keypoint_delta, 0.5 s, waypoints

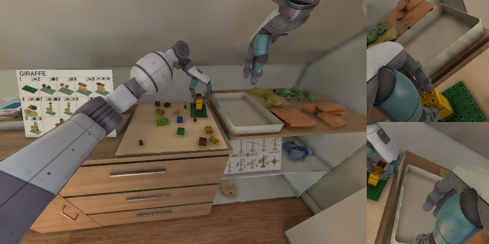R 229 117 422, 0 100 0, 21 0 98, 44, tips 21 26 154, 30 90 155, 5 90 154. L 92 302 640, 0 100 2, -100 0 5, 25, tips 21 -34 153, 30 -80 154, 6 -80 154. Base. Camera 1248, 0 59 80, 100 0 0

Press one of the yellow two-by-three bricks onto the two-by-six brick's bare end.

R500500500498500496500500505i500500500m500500500 L500512501516499496486499498t504472491i500517494m501510496 B500500500
